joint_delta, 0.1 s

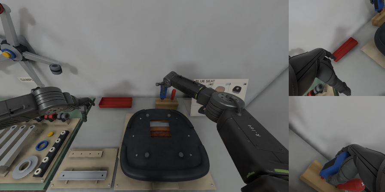R joints 81 19 -89 50 61 -52 41, 727 -144 957, 0 0 -100, 100 0 0, 57, tips 13 5 104, 17 74 105, 4 75 105, -10 75 102, -22 72 93. L joints 109 80 -109 134 60 -67 61, 448 279 1052, 0 0 -100, -100 0 0, 61, tips 12 10 103, 13 -89 104, 5 -36 62, -8 -34 56, -18 -33 50. Torso joints 763. Base. Head 0 42. Camera 138 1 1440, 74 0 -67, 0 -100 0

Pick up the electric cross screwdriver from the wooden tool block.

R500500500500500500500491t500506500i500494500m500495500r500495500l499500499 L500500500500500500500499t500500500i500500501m500500500r500500500l500500500 B500500500
